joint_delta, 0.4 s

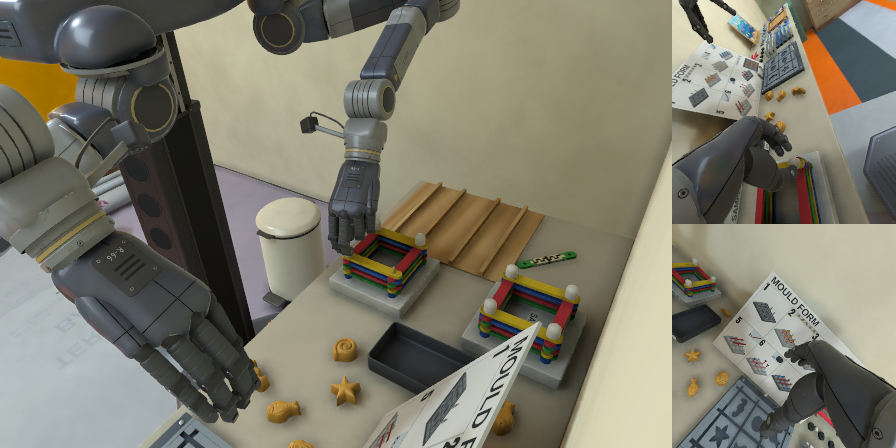R joints 98 74 -53 103 82 -92 -3, 371 -473 1053, 0 0 -100, 100 0 0, 96, tips 15 -12 123, 21 106 124, 4 106 125, -13 107 122, -28 104 102. L joints 19 97 -111 111 79 -32 14, 333 -70 888, 1 1 -100, -12 99 1, 21, tips 17 -30 125, 24 -66 125, 6 -66 125, -10 -40 66, -21 -39 59. Torso joints 546. Base. Camera 629 -660 1397, -38 72 -58, 90 43 -7

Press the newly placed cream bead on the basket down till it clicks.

R500501501500501500500500 L500479479495466514511502t498502500i500500500m500500500r500500500l500500500 T499 B500500500
